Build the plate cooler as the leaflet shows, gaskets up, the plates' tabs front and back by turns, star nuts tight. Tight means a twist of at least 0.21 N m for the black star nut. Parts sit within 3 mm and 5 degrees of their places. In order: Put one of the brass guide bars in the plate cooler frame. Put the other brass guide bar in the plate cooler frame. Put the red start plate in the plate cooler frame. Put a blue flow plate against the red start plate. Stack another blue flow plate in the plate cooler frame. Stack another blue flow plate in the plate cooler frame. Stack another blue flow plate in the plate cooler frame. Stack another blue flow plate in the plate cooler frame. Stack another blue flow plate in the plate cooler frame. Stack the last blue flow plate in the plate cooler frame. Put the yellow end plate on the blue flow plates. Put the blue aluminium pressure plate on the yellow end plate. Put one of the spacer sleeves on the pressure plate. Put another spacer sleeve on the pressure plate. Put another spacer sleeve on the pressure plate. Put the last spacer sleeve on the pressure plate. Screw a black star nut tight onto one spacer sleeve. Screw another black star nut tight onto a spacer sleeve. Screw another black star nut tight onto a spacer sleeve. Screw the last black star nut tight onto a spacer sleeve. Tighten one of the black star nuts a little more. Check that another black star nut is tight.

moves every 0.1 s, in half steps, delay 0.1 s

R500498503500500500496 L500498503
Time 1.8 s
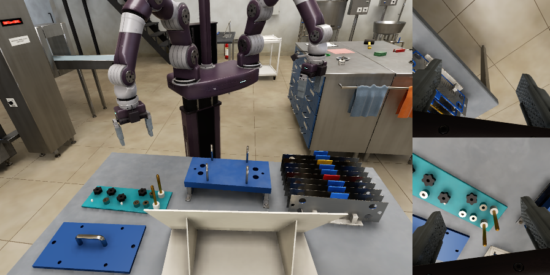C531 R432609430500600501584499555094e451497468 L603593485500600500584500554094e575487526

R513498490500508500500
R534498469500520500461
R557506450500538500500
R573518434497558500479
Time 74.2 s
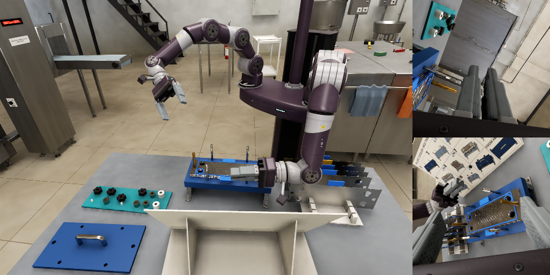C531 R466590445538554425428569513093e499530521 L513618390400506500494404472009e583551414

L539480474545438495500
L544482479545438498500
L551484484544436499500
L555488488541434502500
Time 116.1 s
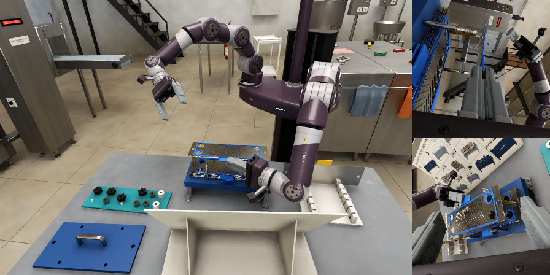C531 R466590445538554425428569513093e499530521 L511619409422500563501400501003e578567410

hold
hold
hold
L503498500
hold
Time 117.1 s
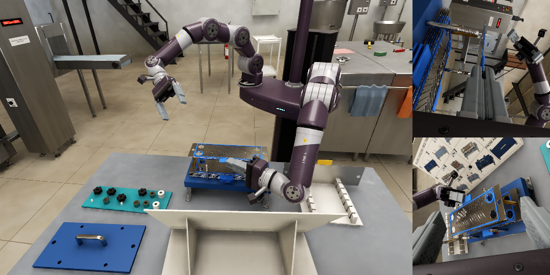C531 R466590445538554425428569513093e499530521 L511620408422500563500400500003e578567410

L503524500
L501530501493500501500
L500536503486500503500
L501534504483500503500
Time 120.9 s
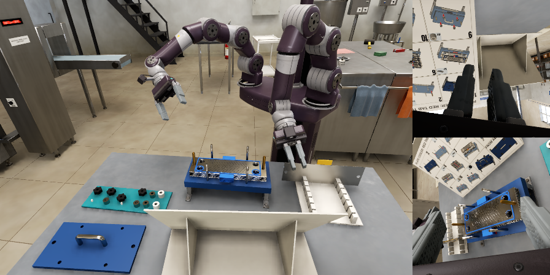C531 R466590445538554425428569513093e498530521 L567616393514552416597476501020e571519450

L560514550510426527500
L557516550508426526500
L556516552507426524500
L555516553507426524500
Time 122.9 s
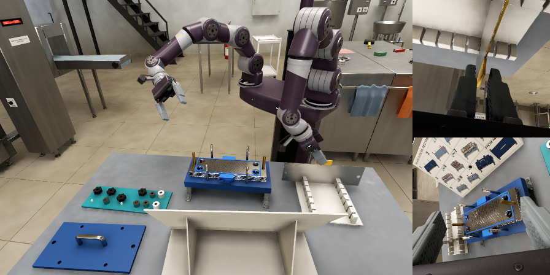C531 R466590445538554425428569513093e498530521 L600633421561579491515500599017e576521439

L504502501
hold
hold
L500498500500500500483
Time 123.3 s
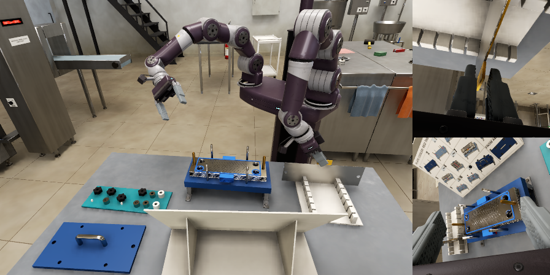C531 R466590445538554425428569513093e499530521 L600634421561579491515499599017e576522438

hold
hold
hold
L503496503
L503482503
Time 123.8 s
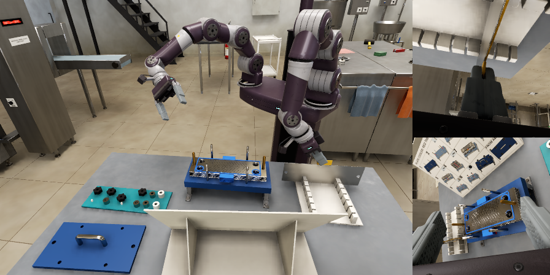C531 R466590445538554425428569513093e498530521 L600634421561579491515499599003e576522438

L501462501
L501442501
L501428501
L501412501
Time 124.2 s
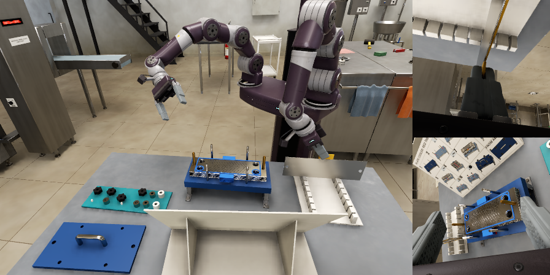C531 R466590445538554425428569513093e499530521 L600626421560579491515500599002e579516442

L501402501
L501414501
L503434500
L503464500
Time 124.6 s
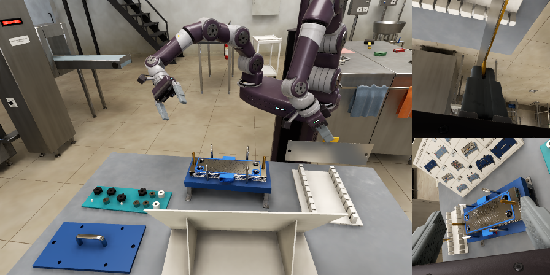C531 R466590445538554425428569513093e498530521 L600609421560579491515500599002e589505453

hold
hold
hold
L494496500502516493500
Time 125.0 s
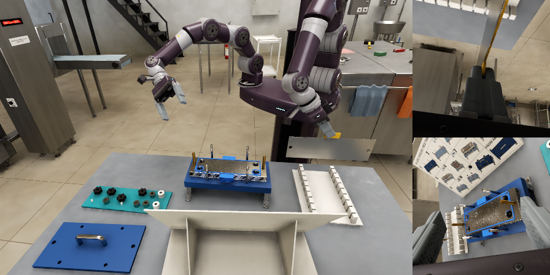C531 R466590445538554425428569513093e498530521 L600605421561579492515499599002e591503455

L487496498503532486500
L475496497505550479500
L465498495507562476500
L456498495509568472500
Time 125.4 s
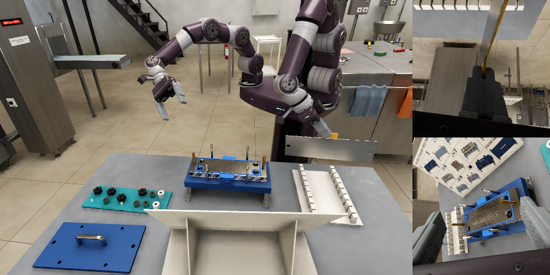C531 R466590445538554425428569513093e498530521 L597605420565573480535495594002e587504456

L452498494507568470500
L449496494506568469500
L448498495505568468500
L443498496502568465500
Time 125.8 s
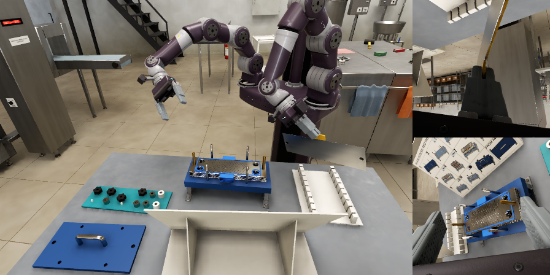C531 R466590445538554425428569513093e498530521 L586604419561559448575477561002e577507461

L442500498499568465500
L438500499499566465500
L436500501498566463500
L433500503493564462500
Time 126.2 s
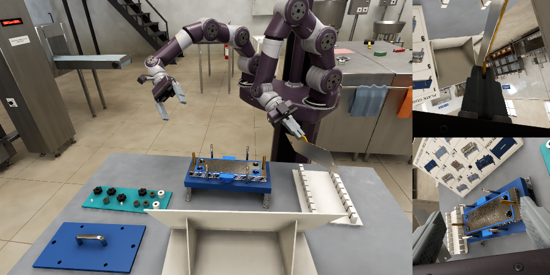C531 R466590445538554425428569513093e498530521 L572605418542545421587455521002e568512468

L432502508492564460500
L428504509489564460500
L426506513486564460500
L423508516484562460500
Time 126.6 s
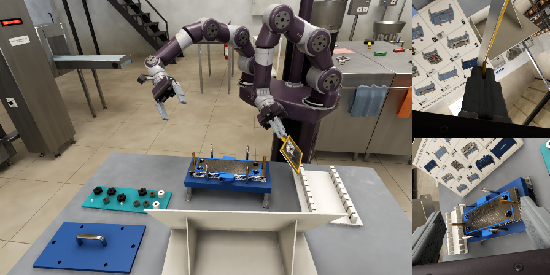C531 R466590445538554425428569513093e498530521 L557605420512531406572432487002e560519475

L422508520481562460500
L419510523476562459500
L419514526474560461500
L418518533471560464500
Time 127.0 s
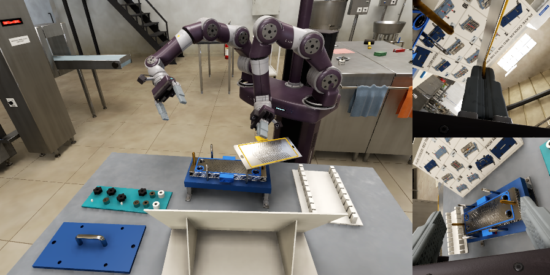C531 R466590445538554425428569513093e498530521 L540608425476518404539412474002e553528480

L417522539466560466500
L419528543464558468500
L425534543464554474500
L444540532471544481500
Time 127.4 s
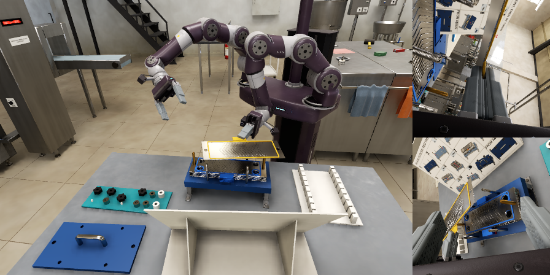C531 R466590445538554425428569513093e499530521 L523613433442506419508401487002e546541481

L467540521479532490500
L489524508489516497500
L501508501496506499500
hold
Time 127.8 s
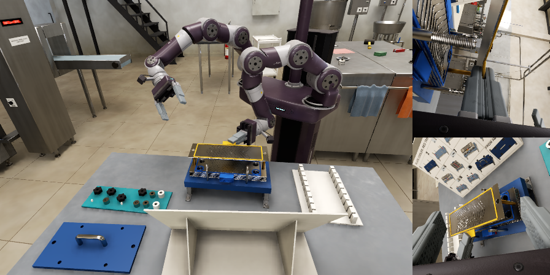C531 R466590445538554425428569513093e499530521 L516620437427500431500400499002e541554477

hold
hold
L501498499
L501498499
L503498497499500501500
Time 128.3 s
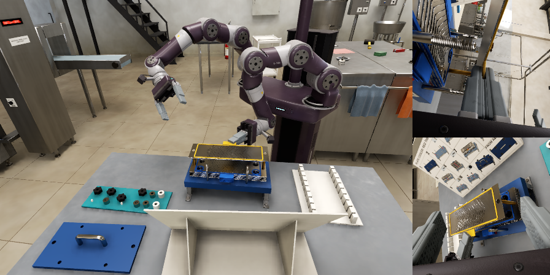C531 R466590445538554425428569513093e498530521 L516620437427501432499400499002e541554476

Le486506497
L503498500
hold
hold
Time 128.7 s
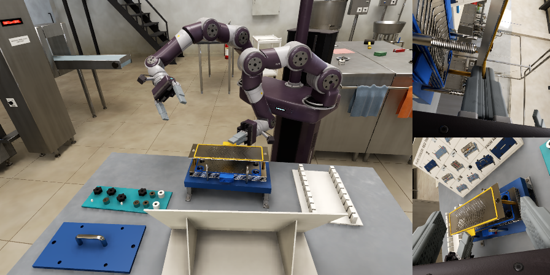C531 R466590445538554425428569513093e499530521 L516620437427500432500400500002e540554475

L501508501499500501500
L501518501
L501524501499502501500
L501524501
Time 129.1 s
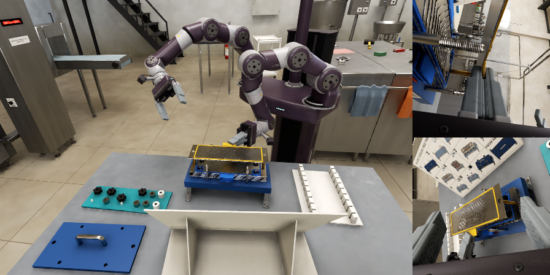C531 R466590445538554425428569513093e499530521 L516622437427500432500400500002e540557476

Re499504499 L503528500506500500500e489522497
L503532500514500497500
L503530500518500496500
L504526501518500496515
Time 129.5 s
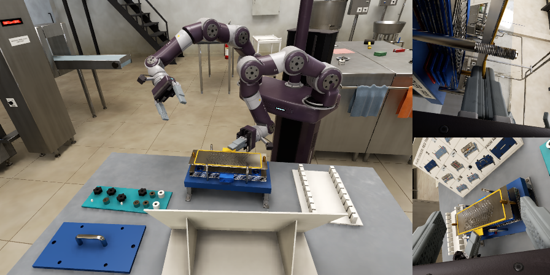C531 R466590445538554425428569513093e499530521 L516628437427503432500400496002e538561475

L504514501513500499507
L503504500
hold
hold
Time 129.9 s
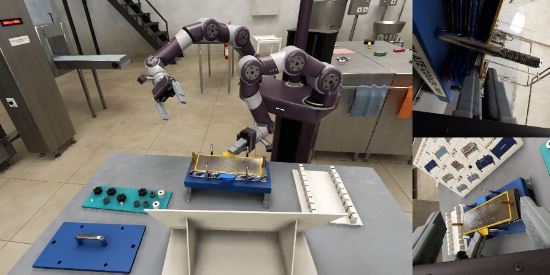C531 R466590445538554425428569513093e499530521 L516632437427510433498401487009e538561475

hold
L495496521
L490488538
L491462537
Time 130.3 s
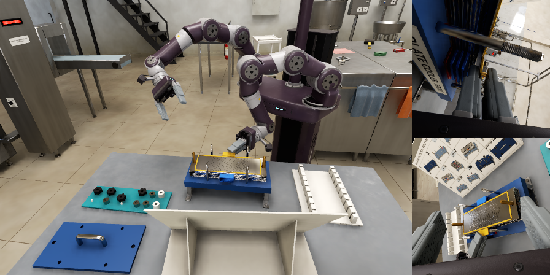C531 R466590445538554425428569513093e499530521 L515631439427510433498401487009e538561477

L494434520
L491408503
L487392493
L478390486
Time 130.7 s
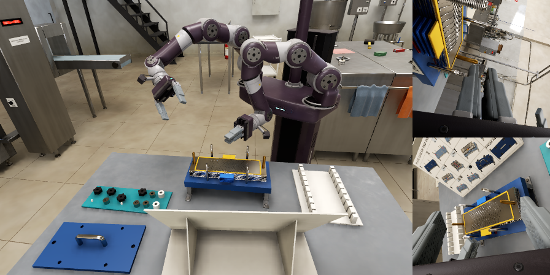C531 R466590445538554425429569513093e499530521 L513620443427511433498401486009e542547483

L470398484
L472418486
L478442488
L487470493
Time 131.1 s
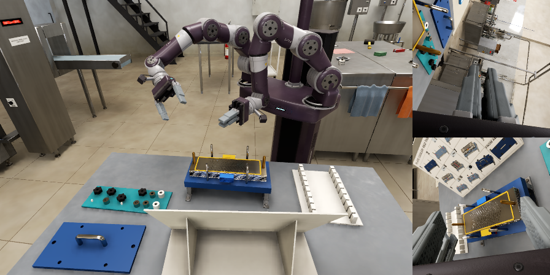C531 R466590445538554425428569513093e499530521 L508599440427511433498401486009e553525479

L497488497
hold
hold
hold
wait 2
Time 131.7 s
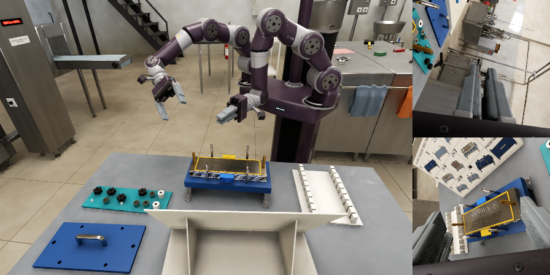C531 R466590445538554425428569513093e499530521 L506596439427510433498401487009e555522479

L504500501
hold
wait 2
R503494500 L503494500
R503482500e500488500 L503484500e500486500
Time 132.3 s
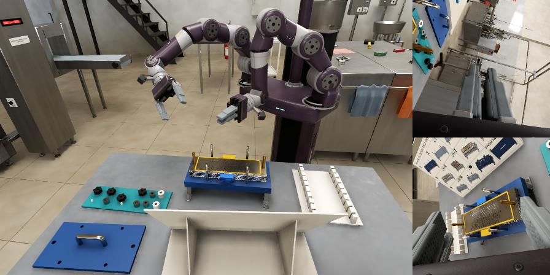C531 R466590445538554425428569513093e499530521 L506596440427510433498401487009e555522479

R503466500e500472500 L503468500e499470499
R503452500e499456499 L503452500e497456500
R504444501e500450500 L503442500e503446500
R503438500e501446501 L503436500e508440500
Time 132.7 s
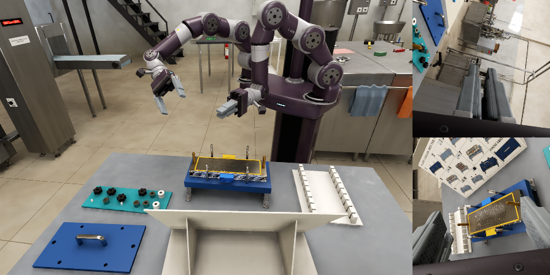C531 R466584445538554425428569513093e499524521 L506590440427510433498401487009e555516479

R503442500e500450500 L503442500e506446500
R503450500e499454499 L503452500e500454500
R503454500e499458499 L503456500e497458500
R503454500e499456499 L503454500e499456499
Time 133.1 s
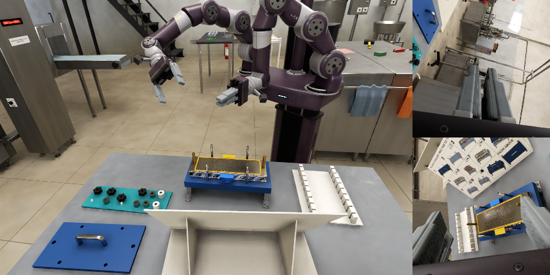C531 R466572445538554425428569513093e499514521 L506578440427510433498401487009e557504479

R503458500e499458499 L503460500e494462500
R503472500e497468497 L503472500e489474500
R503488500
hold
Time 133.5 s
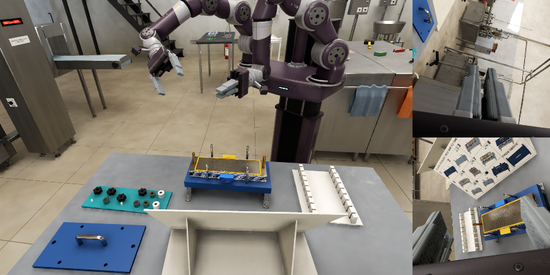C531 R466564445538554425428569513093e499505521 L506571440427510433498401487009e555497479

hold
hold
hold
hold
B501498505
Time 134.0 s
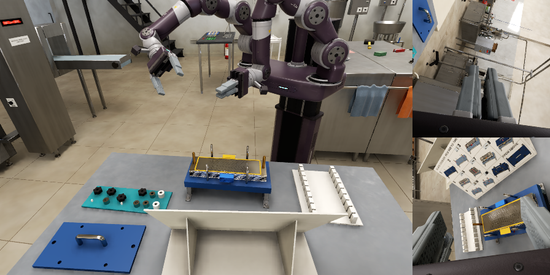C531 R466564445538554425428569513093e499505521 L506570440427510433498401487009e555497479

B502494513
B503490521
B504487529
B505484537
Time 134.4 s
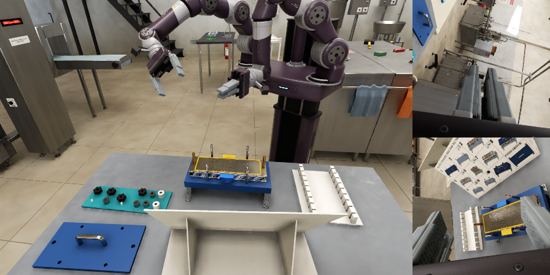C531 R467564443540554426428569511093e497505519 L507570438428510431499401486009e555497479

B507481544
B508477551
B509474558
B510472564
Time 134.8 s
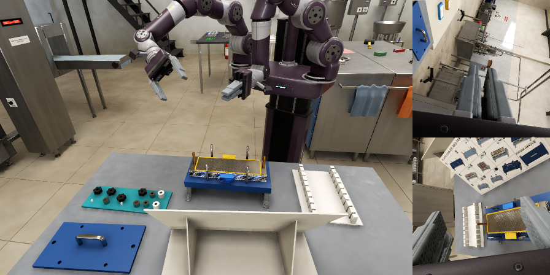C531 R470564433548554431427569503093e491505511 L510570433436510424500401487009e554497478

B511470569
B512468574
B513466579
B514464582
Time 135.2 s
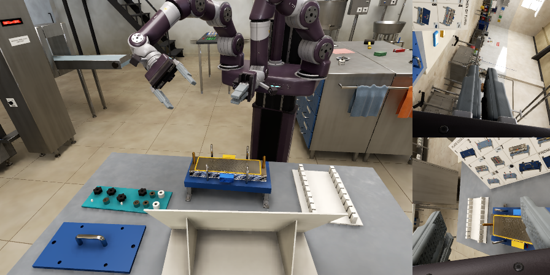C531 R480564415562554443428569487093e484505497 L519570424454510412503401487009e552497477

B514463584
B514463586
B515462588
B515462588
